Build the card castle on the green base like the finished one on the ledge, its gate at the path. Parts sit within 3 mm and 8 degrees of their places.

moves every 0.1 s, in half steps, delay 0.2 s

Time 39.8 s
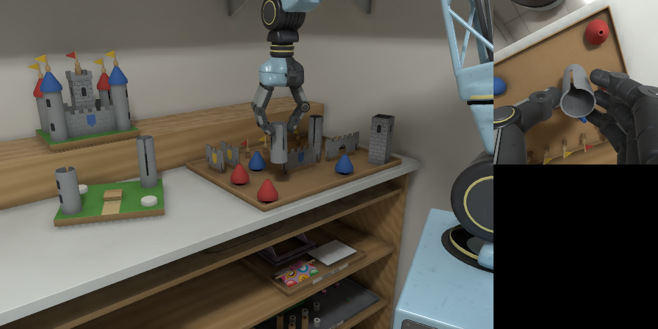C520 R516567512498600500400498497041t500469675i530526677m500533679r470525677e575447425

R405490472501566502500
R402488471499568503500
R404482468499568503500
R403478466500570500500
R403476466500570500500
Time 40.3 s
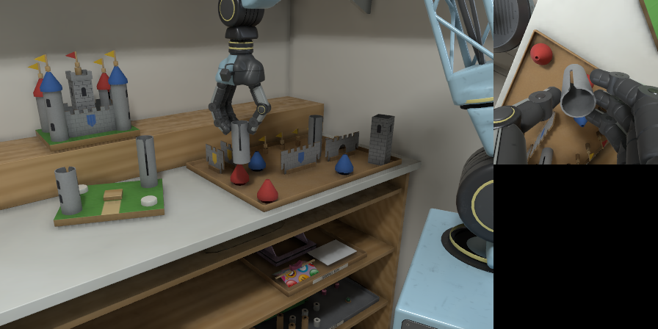C520 R491564504498600502416497554041t500469675i530526677m500533679r470525677e564450424

R400480463501568502500
R399484461501568502500
R392492457501570502500e428528479
R386502453500570500500
R385518449500566500500i500499500m500490498r500499500
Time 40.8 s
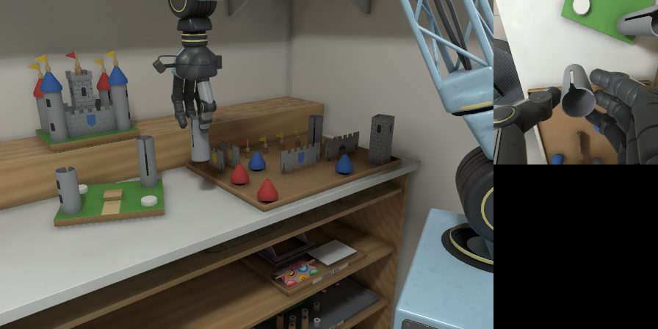C520 R467559496499600503458497591041t500469675i530526677m500533679r470525677e552454422

R390530453501560502500
R414546463501550502500
R441558475501540502500
R471562488501524502500
R490556495499510503500
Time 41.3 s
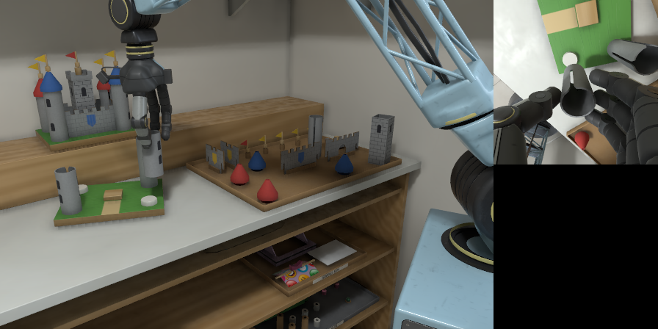C520 R440568484501600503513497599040t500469676i530526677m500533679r470524677e529466416

R499536498
R503516501
hold
hold
R499506496502500499500
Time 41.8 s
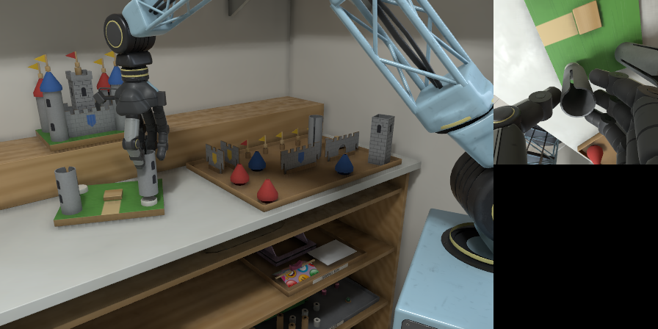C520 R438576483501600503517497598040t500469676i530526677m500533679r470524677e526469416

R498512492504500499500
R497516490506500498500
R498516494
R502516499
R503516501
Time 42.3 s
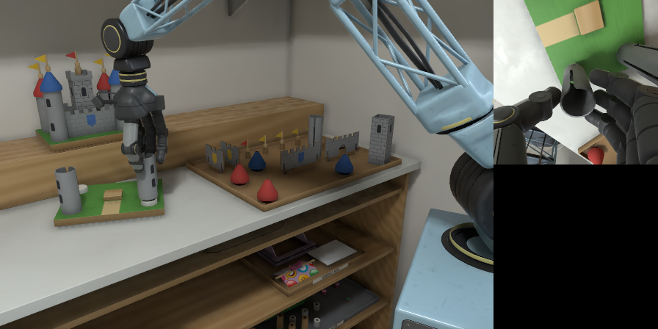C520 R438579482501600506517494598040t500469676i530526677m500533679r470524677e525469414

R500514500
R500512500
R500508500
hold
hold
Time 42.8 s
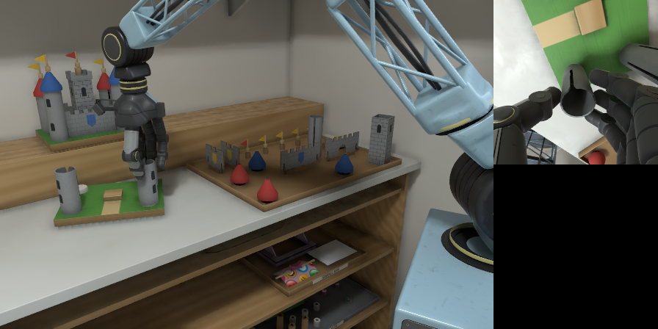C520 R438582482502600506517494598040t500469676i530526677m500533679r470524677e524470415

R500502500
R500504500
R499504498499502498500
hold
R500502500500500500500
hold
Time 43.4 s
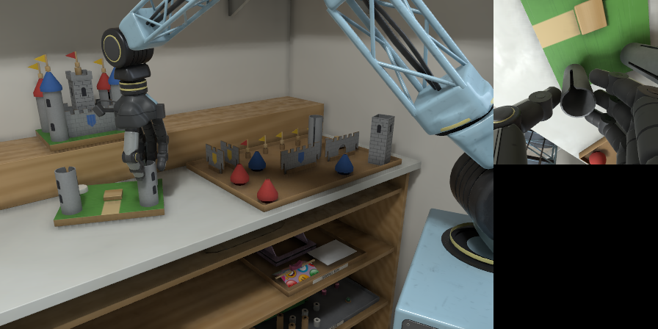C520 R438583482502600505518494598040t500469675i530526677m500533679r470524677e523470415

hold
Rt500504499m500492498
R500502500500502500500t500501500m500497500
Rt500499500m500501500
Ri500501500r500501500
Rt500499500i500502500m500501500r500502500
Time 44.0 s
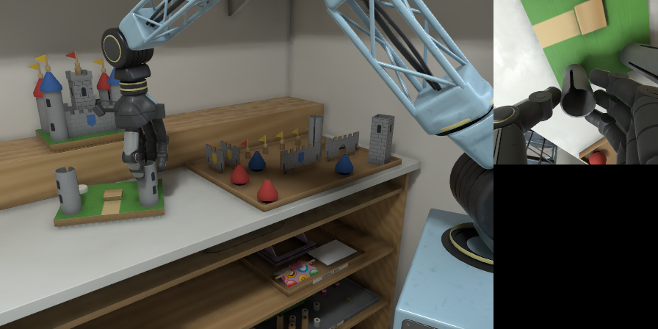C520 R438583482502600505519494598041t500469676i530526677m500534679r470524677e523470415

R500496500500498500500t500499500
R500478500t500496500i500504500m500503500r500504500
R500456500t500492500i500508500m500506499r500509500
R506438504t500492500i500510501m500506499r500511501
R516432512500502500500m500503500
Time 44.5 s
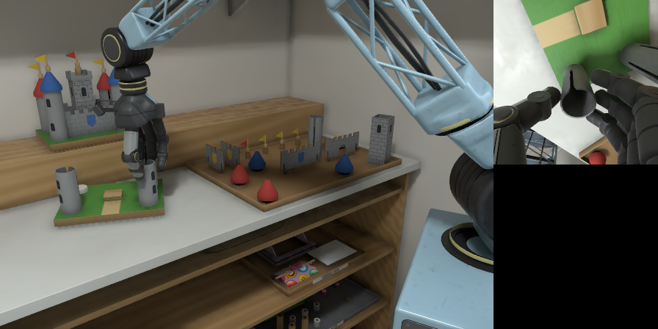C520 R438582482502600505518494598045t500467676i530528677m500536679r470527677e524470415

R542434533501508502500m500499500r500505501
R568444554501514504500t500499500i500502500
R590456572501520508500
R601468579501522508500i500501500r500501500
R604476582503526510500
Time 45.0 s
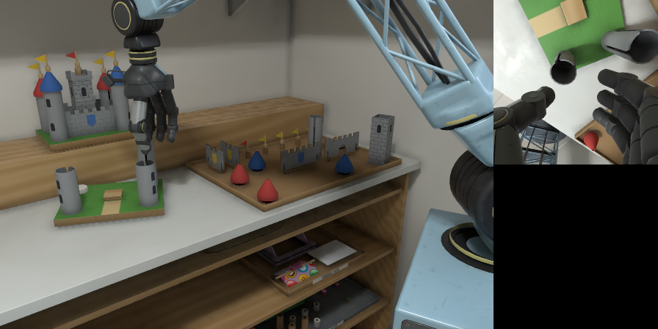C520 R448565490500600506525494597057t500460676i530538678m500539678r470538678e536461416

R604480582503528510500
R603480584504530511500
R603480584506530511500
R603482584507532510500
R600482583507532510500
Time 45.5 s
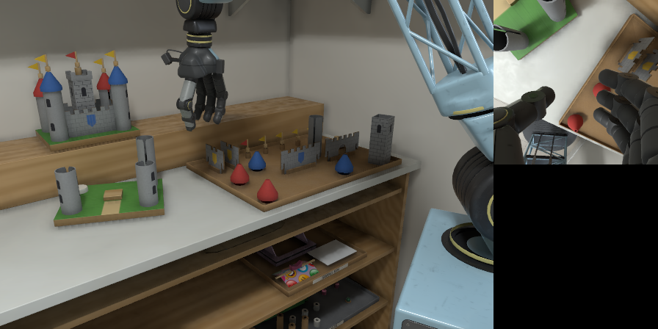C520 R472559509493599509545496589056t500460676i530538678m500539678r470538678e549455419

R601482585507534510500e532488507
R604482586509534510500
R602484583509534510500
R602486583509532508500
R600486583511532507500
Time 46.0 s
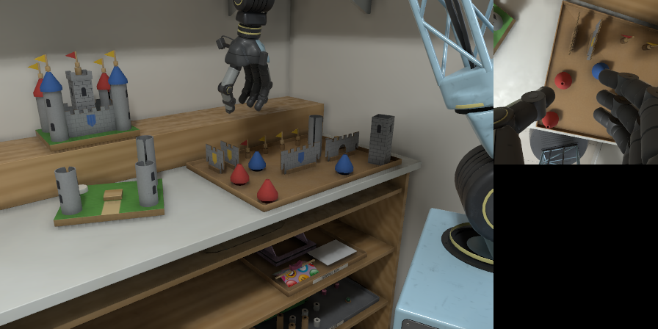C520 R498555531487597518570496571056t500460676i530538678m500539678r470538678e559451422

R602490583511532507500
R604494582513532506500
R603498584512530505500
R600502583510528505500
R600508583510524505500
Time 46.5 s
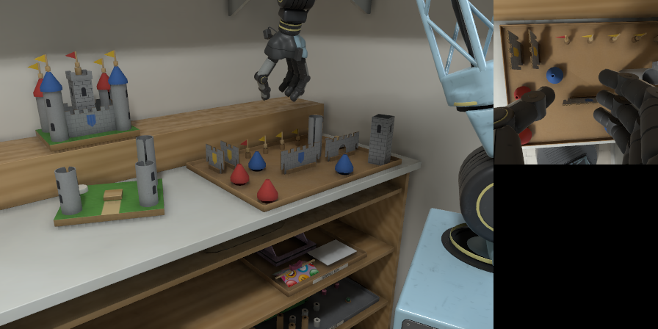C520 R528552555487594531589497546056t500460676i530538678m500539678r470538678e565450428

R599518579509522503500
R590526572509520501500
R568536556506514500500
R546544538504506501500
R521548519
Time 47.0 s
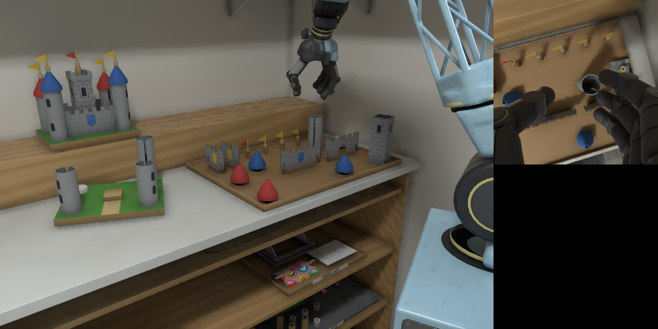C520 R551555574491591540596498528056t500460676i530538678m500539678r470538678e564453437

R506546506
R500530500
hold
hold
hold
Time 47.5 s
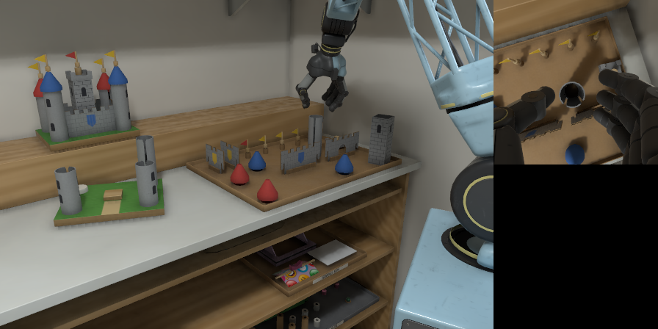C520 R557566579491591541597498525056t500460676i530538678m500539678r470538678e562456444

R495516497
R492532496499502498500
R492548496
R497552499
R502548499
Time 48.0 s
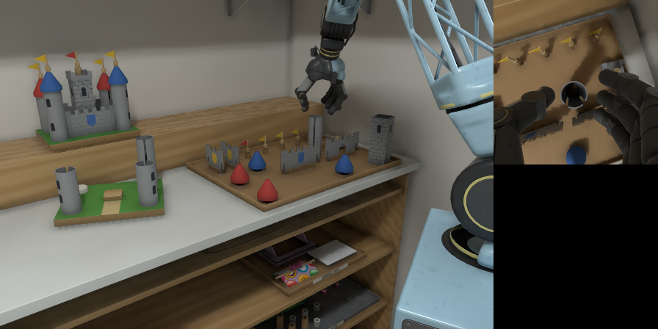C520 R556569579492591541597497525056t500460676i530538678m500539678r470538678e561457445

R500538500
R499520498
hold
hold
hold
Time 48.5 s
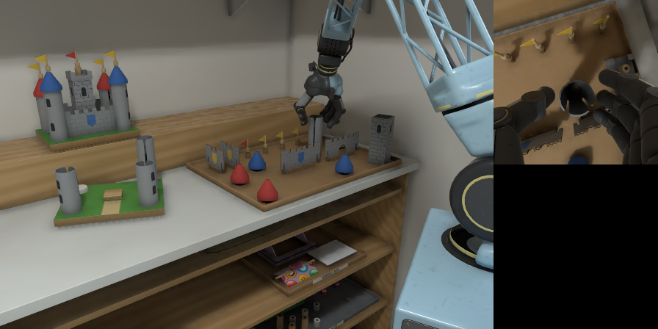C520 R556579579493591541597497525056t500460676i530538678m500539678r470538678e559460449

Rt500501500i500498500m500498500r500498500
Rt500505500i500495500m500494500r500494500
Rt500508500i500492500m500491500r500491500
Rt500510500i500495500m500495500r500494500
Rt500505500i500495500m500495500r500494500
Rt500500499i500500501m500498500r500499500
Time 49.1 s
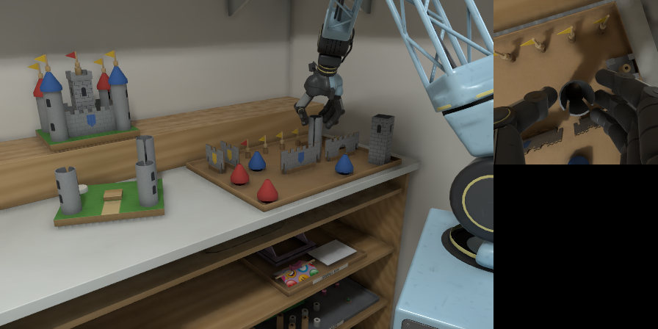C520 R556579578492591541597497525044t500466676i530532678m500533678r470531678e559459449

Rt500501499i500499500m500496499r500499499
Rt500505498i500498499m500495498r500498499
R500498500t500507499
R500482500t500507499i500497499m500495499r500497500
R495464497m500494499
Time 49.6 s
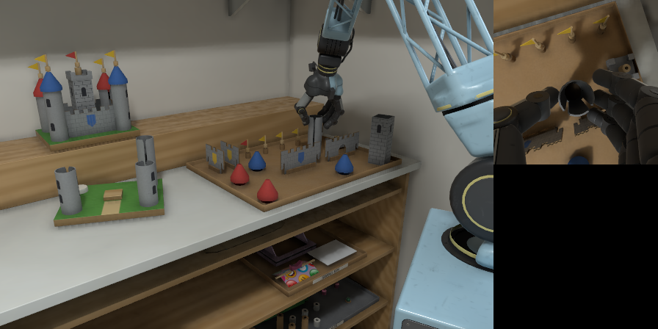C520 R556579578492591541597497525042t500467675i530529677m500532678r470528677e559459449

R477446487i500498500m500492499
R455436477t500505499i500498500r500498500
R425434463500498500500m500491498
R403440454500496500500t500506499m500491498
R390450445500494500500
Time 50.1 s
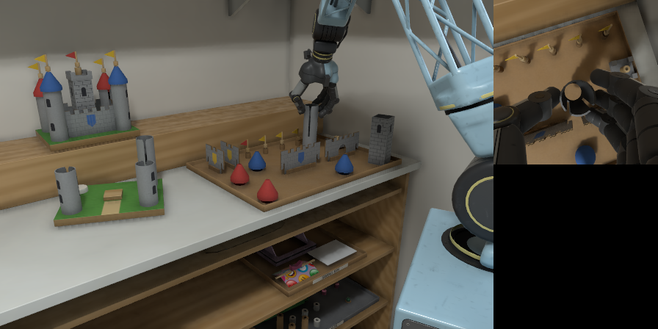C520 R547566574492591542597497525041t500469675i530526677m500533678r470525677e559456440

R385458443500492500500
R385464443500490500500
R383466445500490500500
R382466446498488501500
R382468446498486501500e476504466
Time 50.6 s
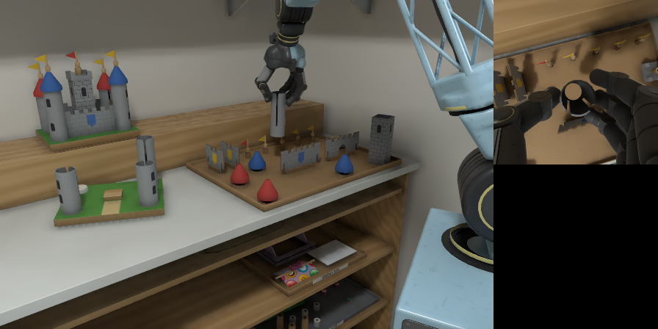C520 R518555560489590541595497532041t500469675i530526677m500533678r470525677e555453426

R382470448500486500500
R380470448500486500500
R381470450500486500500
R383470450499484503500
R380472448499484503500
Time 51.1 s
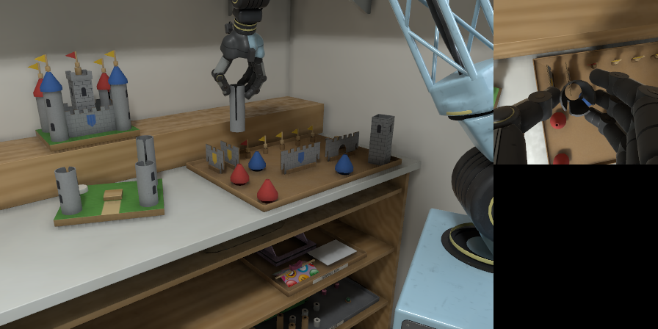C520 R490547547485591540591497542041t500469675i530526677m500533678r470524677e549455419

R380472448500484500500
R380474448500486500500
R380474446501486502500
R382476448501486502500
R382478446500484500500
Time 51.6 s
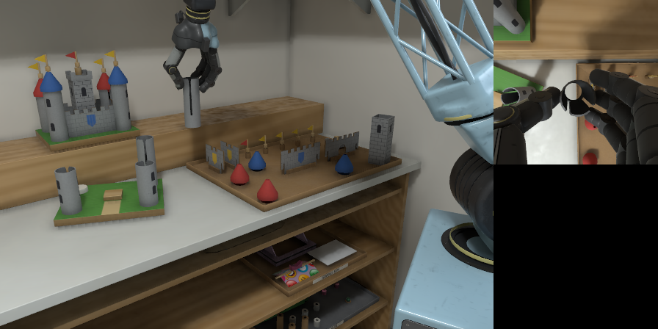C520 R455539532479591537584497554041t500469675i530526677m500533678r470524677e539460415

R379490444498484501500
R381502444499486503500
R382516446501488502500
R382528446501488502500
R386542446501490502500
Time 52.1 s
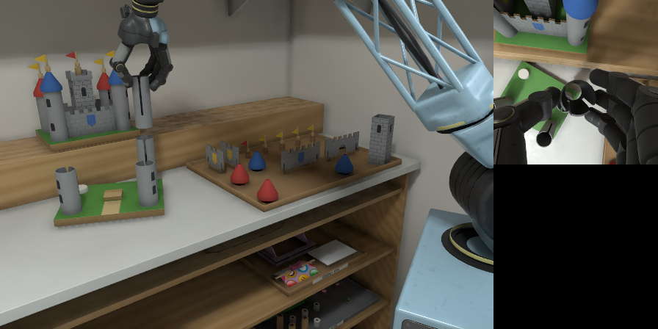C520 R427537519475591534577497564041t500469675i530526677m500533678r470524677e528467415

R391552449501490502500
R394564450
R401572454499496503500
R421582464
R448582475
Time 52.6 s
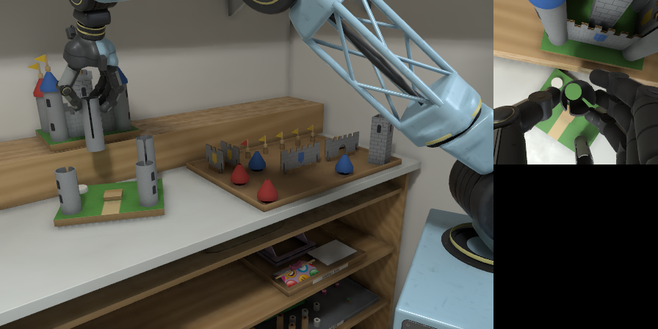C520 R398550506473591532572497569041t500469675i530526677m500533678r470524677e512481415

R473572488
R492558494
R500530500i500499500m500490498r500499500
hold
hold
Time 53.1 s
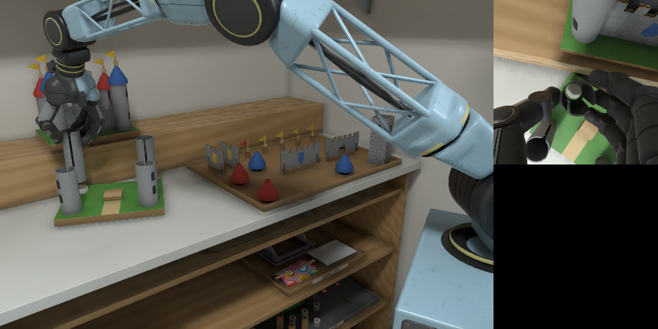C520 R388569501472591532572498570041t500469675i530526677m500533678r470524677e502492414

R503500501
hold
R501508502502502499500
R501514502504502499500
R500520500503502497500
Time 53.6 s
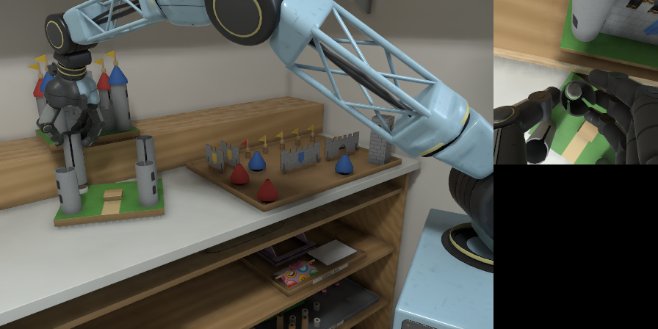C520 R388569501472591532572498570041t500469675i530525677m500533678r470524677e502492414

R500518500
R501516502502502499500
R501514502
R500512500
R502512499
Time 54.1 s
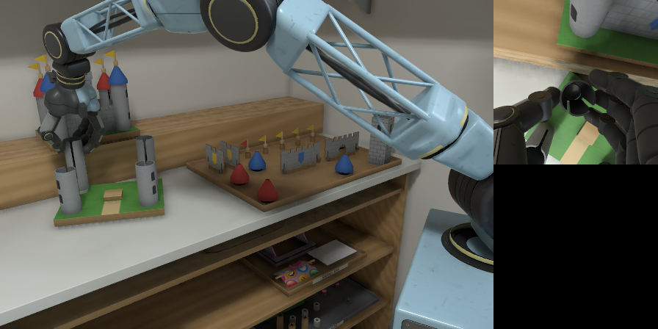C520 R388573502474590534573495568041t500469675i530525677m500533678r470524677e501494413

R502508499
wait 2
Rt500503499m500495499
Rt500501500m500499500
Rt500499500i500501500m500501500r500501500
Rt500499500
Rt500499500i500502500m500501500r500502500
Rt500498500i500502500r500502500
R500488500t500494500i500506500m500505500r500506500
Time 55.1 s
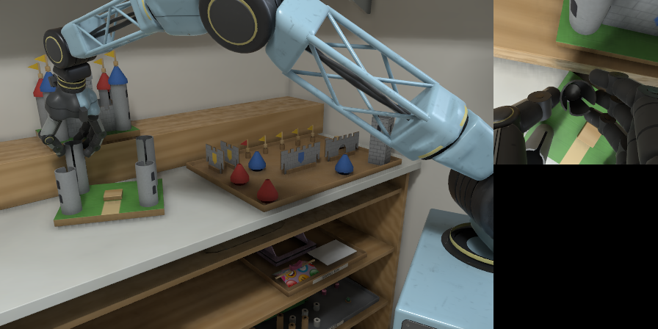C520 R388575502474590534573495568044t500467676i530526677m500535679r470525677e500494412

R500472500t500491500i500511500m500507499r500512500
R500456500t500493500i500510500m500505499r500512500
R501450502t500497500i500507501m500502500
R501456502t500499500m500499500
R503466501m500498500
R500482500
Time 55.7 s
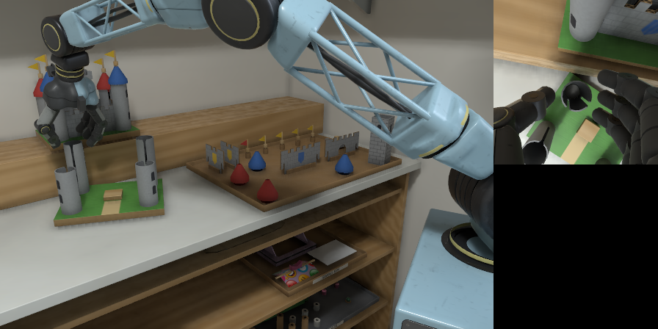C520 R388567502474590534573495568058t500460676i530538678m500541678r470538678e502492413

hold
hold
hold
R504482501t500501500i500498500m500498500r500499500e501496496
R512462505500498500500t500505500i500495500m500495500r500496500e510486497
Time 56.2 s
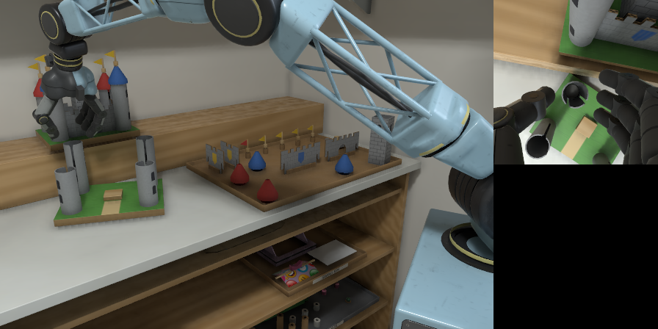C520 R388563502474590534573495568056t500460676i530538678m500539678r470538678e502492413

R537446511499492498500t500508500i500492500m500492500r500492500
R567446520497488497500t500511500i500489500m500489500r500490500
R595454528494482496500t500512500i500489500m500489500r500489500
R612470533494476494500t500511500i500494500m500490500r500489500
R619486535495472491500t500503499i500498499m500498499r500499500
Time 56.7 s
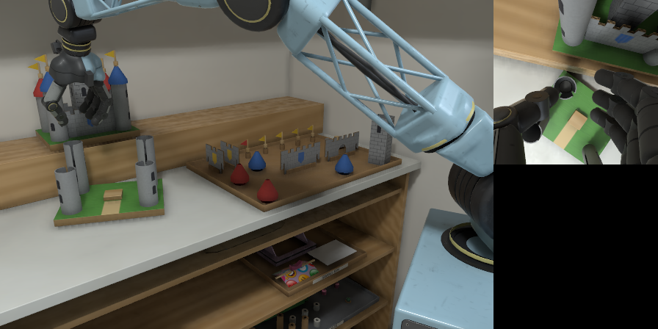C520 R398553505473591532568495573038t500468676i530529678m500530678r470530678e512481414

R621494537495470491500t500500501i500499500m500499500r500501500
R620502535495470491500t500502500i500496500m500498500r500499500
R621506537494468489500t500501500i500500501m500499500r500499500
R621512537496466487500t500505499i500499500m500498500r500497500
R621514537496464487500t500502500i500498500m500498500
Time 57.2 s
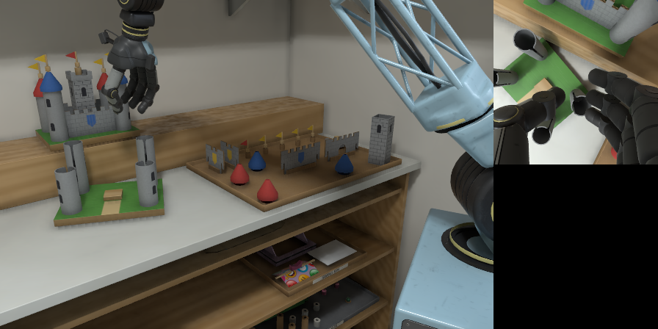C520 R426551512472593522549494587027t500474676i530524678m500524678r470525678e529467419

R621514537498464488500t500501500i500499500m500499500r500501500
R621512537498464488500t500503499i500497499m500498499r500499500
R621512537498464486500t500500501i500499500m500499500r500498500
R619514537498462486500t500502500i500499500r500499500
R619514537500462487500t500504499i500498500m500498500r500498500
